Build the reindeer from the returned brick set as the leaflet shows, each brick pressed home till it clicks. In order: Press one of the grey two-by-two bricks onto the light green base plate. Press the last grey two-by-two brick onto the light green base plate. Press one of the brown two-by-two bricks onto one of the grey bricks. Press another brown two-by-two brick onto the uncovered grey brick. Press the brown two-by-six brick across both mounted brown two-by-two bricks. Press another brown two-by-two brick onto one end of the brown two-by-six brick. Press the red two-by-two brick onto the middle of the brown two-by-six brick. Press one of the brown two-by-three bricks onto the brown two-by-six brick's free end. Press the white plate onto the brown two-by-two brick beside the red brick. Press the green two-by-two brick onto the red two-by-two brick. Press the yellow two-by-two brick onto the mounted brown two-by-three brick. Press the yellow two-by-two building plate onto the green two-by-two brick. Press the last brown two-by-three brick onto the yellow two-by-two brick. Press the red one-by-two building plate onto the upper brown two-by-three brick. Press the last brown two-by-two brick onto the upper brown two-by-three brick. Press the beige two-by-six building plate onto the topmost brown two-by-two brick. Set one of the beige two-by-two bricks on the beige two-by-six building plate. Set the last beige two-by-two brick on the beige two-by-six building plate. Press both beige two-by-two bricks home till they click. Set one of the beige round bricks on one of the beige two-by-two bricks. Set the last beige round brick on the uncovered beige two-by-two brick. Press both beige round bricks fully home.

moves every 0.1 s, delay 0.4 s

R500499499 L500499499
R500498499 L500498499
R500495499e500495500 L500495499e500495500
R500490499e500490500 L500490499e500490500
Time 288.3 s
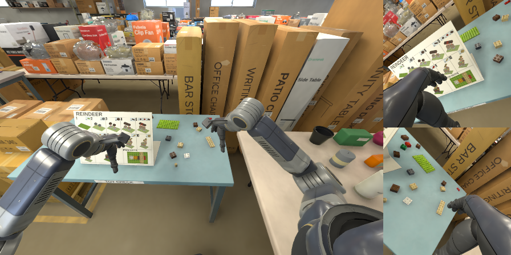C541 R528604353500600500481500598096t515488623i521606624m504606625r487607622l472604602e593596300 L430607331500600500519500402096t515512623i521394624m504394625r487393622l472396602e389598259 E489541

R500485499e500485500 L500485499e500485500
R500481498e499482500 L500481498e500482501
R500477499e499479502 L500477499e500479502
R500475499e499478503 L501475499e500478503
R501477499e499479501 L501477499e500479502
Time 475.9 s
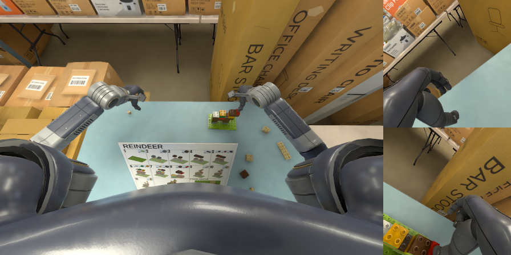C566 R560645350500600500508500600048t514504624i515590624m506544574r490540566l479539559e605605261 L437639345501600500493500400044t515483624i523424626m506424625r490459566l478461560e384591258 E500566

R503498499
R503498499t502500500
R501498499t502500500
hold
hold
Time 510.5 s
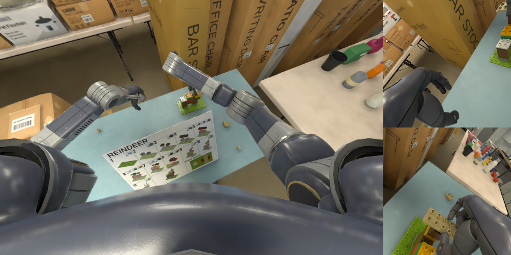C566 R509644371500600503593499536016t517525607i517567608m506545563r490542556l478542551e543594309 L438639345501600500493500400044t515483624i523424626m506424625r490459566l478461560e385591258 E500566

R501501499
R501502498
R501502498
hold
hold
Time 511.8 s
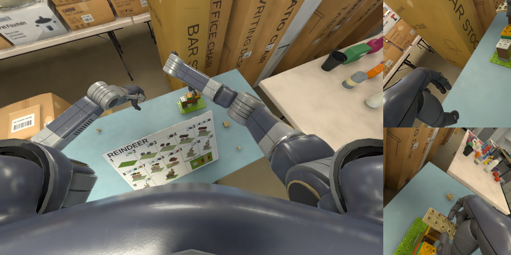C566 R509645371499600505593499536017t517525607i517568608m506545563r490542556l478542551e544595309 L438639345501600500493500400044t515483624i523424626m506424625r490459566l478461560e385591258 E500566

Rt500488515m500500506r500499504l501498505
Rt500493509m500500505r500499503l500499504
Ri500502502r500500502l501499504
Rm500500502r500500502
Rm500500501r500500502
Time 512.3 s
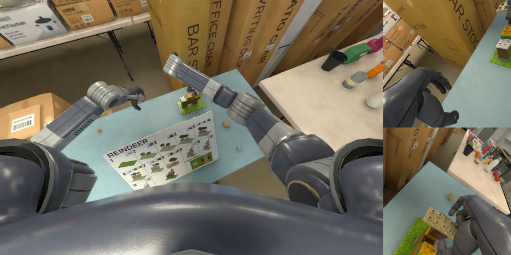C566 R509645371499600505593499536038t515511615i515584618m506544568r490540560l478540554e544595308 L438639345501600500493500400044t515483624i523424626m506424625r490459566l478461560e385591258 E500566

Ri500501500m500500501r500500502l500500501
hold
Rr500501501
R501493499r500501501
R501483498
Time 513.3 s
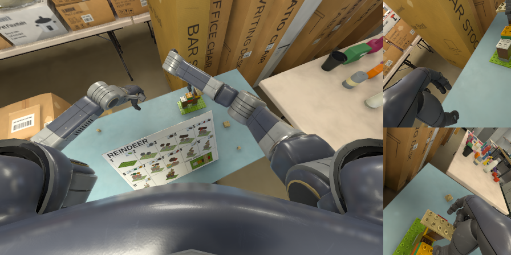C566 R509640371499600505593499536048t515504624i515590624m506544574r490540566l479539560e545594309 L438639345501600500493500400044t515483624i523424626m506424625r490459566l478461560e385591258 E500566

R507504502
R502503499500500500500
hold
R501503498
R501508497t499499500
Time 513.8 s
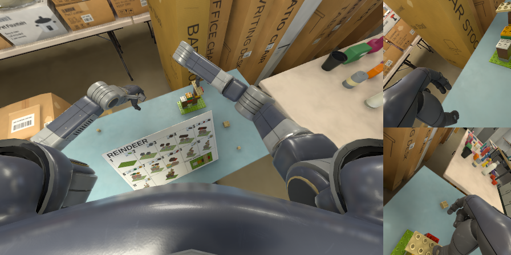C566 R519638375500600500593500536048t515504624i515590624m506544574r490540566l479539560e550591311 L438639345501600500493500400044t515483624i523424626m506424625r490459566l478461560e384591257 E500566

R501510496
R501510495
R500512494
R499515492
R499516492
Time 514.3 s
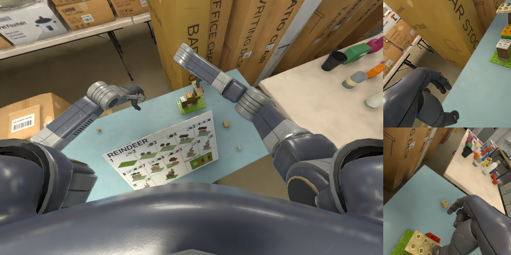C566 R519640375499600501593500536048t516504623i515590624m506544574r490540566l479539560e551592311 L438639345501600500493500400044t515483624i523424626m506424625r490459566l478461560e385591258 E500566

hold
Rt496496501
R499516494t495495501
hold
Rt495494500
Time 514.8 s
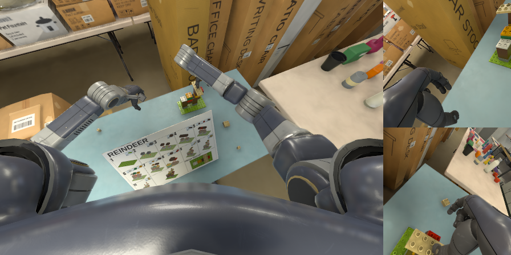C566 R518641375497600501593502536045t517507623i515590624m506544574r490540566l479539560e551593311 L438639345501600500493500400044t515483624i523424626m506424625r490459566l478461560e384591259 E500566

R500513495t495493500
R500508498t494492500
R500504500t494492500
R500500501
R500499500
hold
Rt499499500
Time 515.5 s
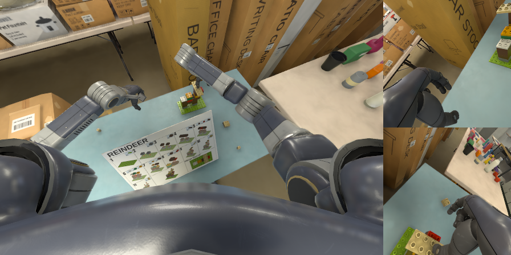C566 R518640375496600501593503535046t516506624i515590624m506544574r490540566l479539560e551593311 L438639345501600500493500400044t515483624i523424626m506424625r490459566l478461560e384591259 E500566

Rt501500499
Rt501501499
Rt501502500
R501498499t501503500
R501494499t501504501
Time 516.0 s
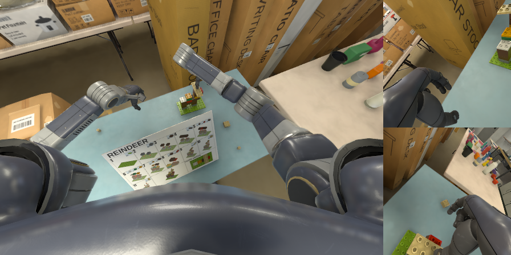C566 R518640375499600500593501536052t511500624i515590624m506544574r490540566l479539560e550592311 L438639345501600500493500400044t515483624i523424626m506424625r490459566l478461560e385591258 E500566

R501491499
R501493499t502502501
Rt503501500
Rt502500500
hold
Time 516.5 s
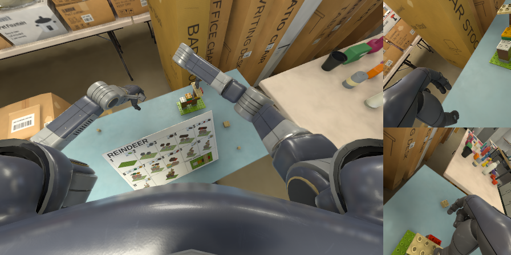C566 R518639375500600500593500536050t512502623i515590624m506544574r490540566l479539560e550592311 L438639345501600500493500400044t515483624i523424626m506424625r490459566l478461560e385591258 E500566

hold
Rt500498500i501502501m500500504
Rt500493501i503508501m499502521
Rt500488500i506511501m498522542
Rt501487499i506510500m500555545
Rt501491498i505507499m501554528
Rt500495499i503504499m502541508
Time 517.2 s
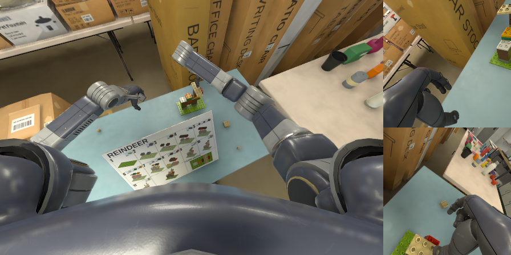C566 R518637375500600500593500536049t515504624i515590625m506543575r490540566l479539560e550592311 L438639345501600500493500400044t515483624i523424626m506424625r490459566l478461560e385591258 E500566

Rm501518499
Rm500508500
Rt500503501i500499500m500499500
R503496499500498500500t500512501i500491501m500488500
R504490500500495500500t500511501i500488501
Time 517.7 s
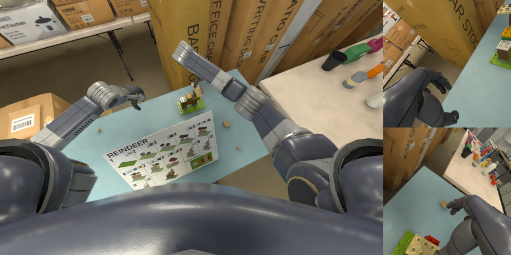C566 R518638375500600500593500536096t515488623i523605625m506598626r490540566l479539560e550592311 L438639345501600500493500400044t515483624i523424626m506424625r490459566l478461560e385591258 E500566

R512491501500491500500t500512500i500487500m500488500
R522496503500488500500t500511500i500489500m500489500e527503497
R530504504500486500500t500505500i500499500m500497500e534506493
R534510504500484500500t501517500i500493500m500491499r500500498l500500498
R535514504500483500500t500504500i500498500m500498500r500499500l501500500
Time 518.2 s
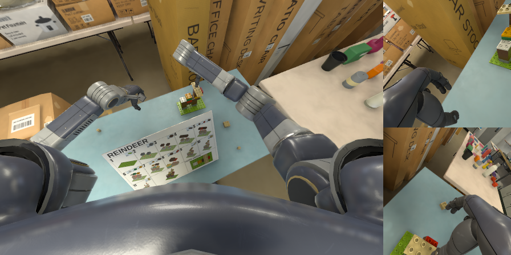C566 R519636375500600500592500539084t515497624i523597626m506596625r490540566l479539560e552592311 L438639345501600500493500400044t515483624i523424626m506424625r490459566l478461560e385591257 E500566

R533515505500483500500t501515499i500491500m500492499r500500499l500500499
R532516505500484500500t500496500i500499500m500500501r500500501l500500501
R532517504500484501500
R532518504500483501500e528507479
R531519504501483500500m500501500e525505480
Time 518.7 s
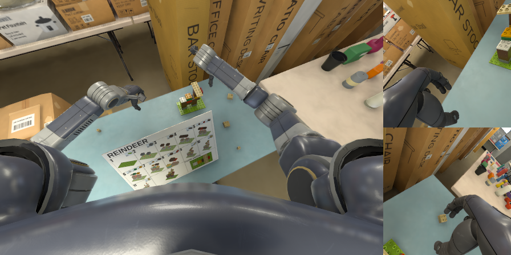C566 R534639378500600500577500563056t515514625i523585625m506584625r490540565l479539559e570596306 L438639345501600500493500400044t515483624i523424626m506424625r490459566l478461560e384591257 E500566

R528523503501483500500e520506481
R524526503500483500500t500499500
R518528502500485500500
R512529501501486500500
R506526500501487500500
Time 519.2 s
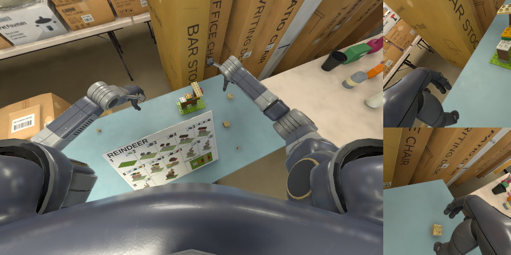C566 R552649381500600500553500585059t515510624i523584625m506584626r490540566l478539560e585601294 L438639345501600500493500400044t515483624i523424626m506424625r490459566l478461560e384591258 E500566

R503520499500490500500
R501512499500494500500
hold
R500500499
hold
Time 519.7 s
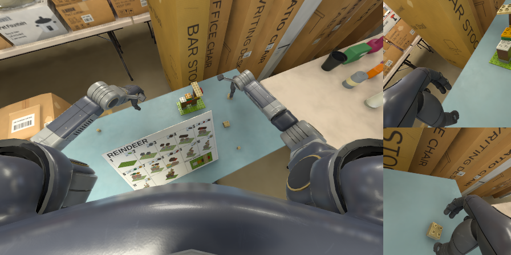C566 R560664383500600500526500597060t515509625i523584625m506584625r490540566l478539560e590605287 L438639345501600500493500400044t515483624i523424626m506424625r490459566l478461560e384591258 E500566

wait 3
R499499499
hold
hold
R500501499t500501500m500499500
R500508501t500505500i500495500m500495500
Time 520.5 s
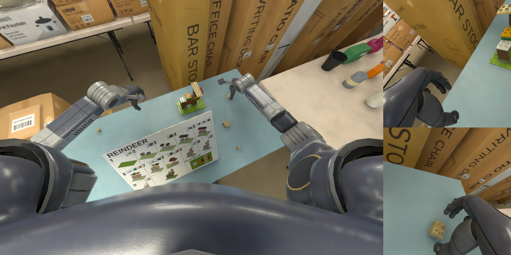C566 R561668383500600500521500598060t515509625i523584625m506584625r490540566l478539560e590605286 L438639345501600500493500400044t515483624i523424626m506424625r490459566l478461560e384591258 E500566

R501514502501500501500e497499504
R501515501t500505500m500495500
R501513499500500500500t500504500i500495500m500495500
R501508498t500504500i500495500m500495500
R500502499t500504500i500495500m500495500
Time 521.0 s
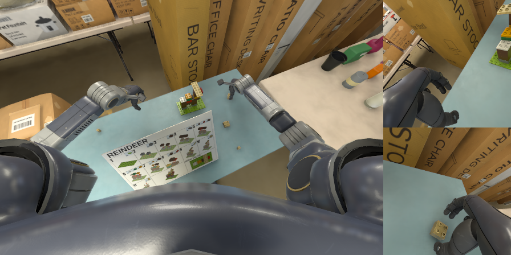C566 R560670383500600500521500598055t515512625i523582626m506582625r490540566l478539560e589605287 L438639345501600500493500400044t515483624i523424626m506424625r490459566l478461560e384591258 E500566

Rt500504500i500495500m500495500
Rt500504500i500495500m500495500
R501499499t500504500i500495500m500495500
Rt500504500i500495500m500495500
Rt500505500i500495500m500495500
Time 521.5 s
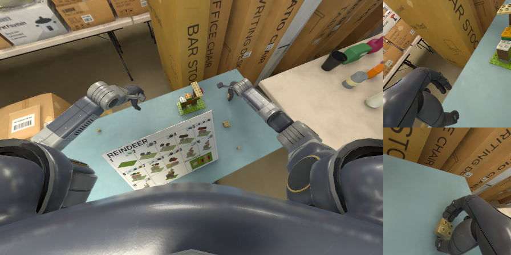C566 R560675383500600500521500598041t515518625i523574626m506574625r490540566l478539560e588606287 L438639345501600500493500400044t515483624i523424626m506424625r490459566l478461560e384591258 E500566

Rt500505500i500495500m500495500
Rt500501500i500499500m500499500
Rt500513497i500494498m500494497r500500499l501500499
Rt502525492i499489496m500489495r500500497l501500497
Rt503534487i498484494m499485493
Rt503532488i498485495r500500497l501500497
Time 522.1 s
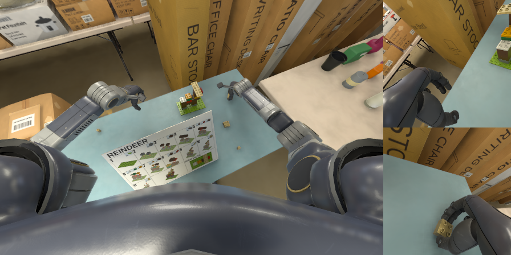C566 R561675383500600500521500598029t515523625i523567626m506567626r490540566l478539560e588606287 L438639345501600500493500400044t515483624i523424626m506424625r490459566l478461560e384591258 E500566

Rt503532488i498483495m499484493r500500497l501500497
R500498499
R500490499r500500497l500500498
R500479499500499500500r500500497l500500498
R499468499500497500500
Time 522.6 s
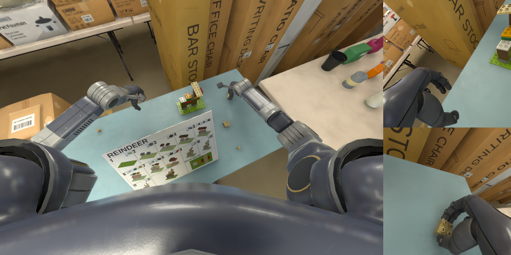C566 R561675383500600500521500598026t516525624i524566625m506566625r490540563l479539557e588606287 L438639345501600500493500400044t515483624i523424626m506424625r490459566l478461560e384591258 E500566

R497459499500494500500e513488502
R489455498500492500500i497483494r499501498l500501499e513485505
R480456496500490500500e509486508
R469462495500489501500e503488512
R462468495500489501500r500502499l500501499
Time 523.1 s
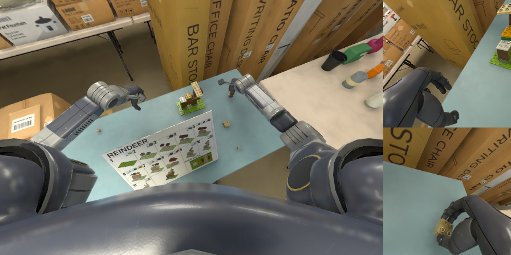C566 R560667383500600500519500598026t515525624i524566625m506566625r491540558l479539553e590604286 L438639345501600500493500400044t515483624i523424626m506424625r490459566l478461560e384591258 E500566

R457473495500489500500
R455475495499489500500
R454477495500489500500e487488521
R453480494500489500500e485488520
R453482493500490501500e482489520
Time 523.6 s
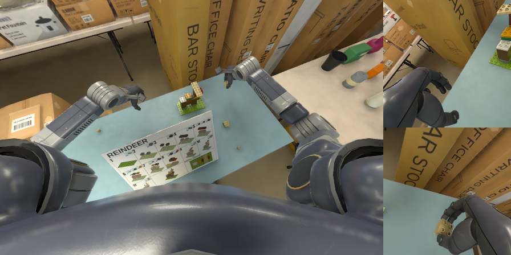C566 R547645382499600501500499600026t515525624i524566625m506566625r490541557l478540552e594598291 L438639345501600500493500400044t515483624i523424626m506424625r490459566l478461560e384591258 E500566

R453484494500490501500e480489519
R456491494500490500500e478492517
R462499495500491500500e479496513
R476509497500493501500
R489513498500495501500
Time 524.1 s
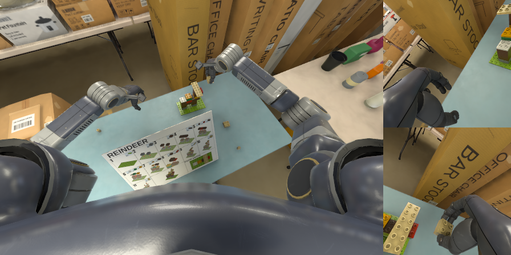C566 R521633379499600500479500598026t515525624i524566625m506566625r490542556l478541551e587592302 L438639345501600500493500400044t515483624i523424626m506424625r490459566l478461560e384591258 E500566

R497510498
hold
hold
hold
hold
